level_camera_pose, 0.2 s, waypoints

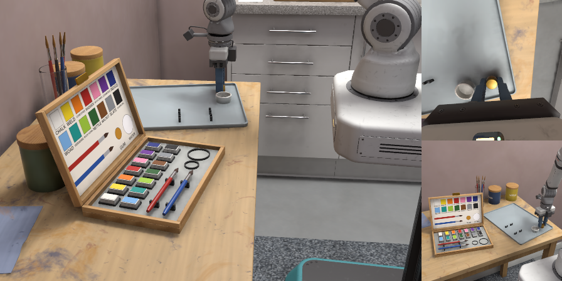R 22 538 1374, 1 100 0, 12 0 99, 25. Base. Camera 562, 0 46 89, 100 1 0
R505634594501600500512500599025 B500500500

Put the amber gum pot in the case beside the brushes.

R505631594501600500512500599020
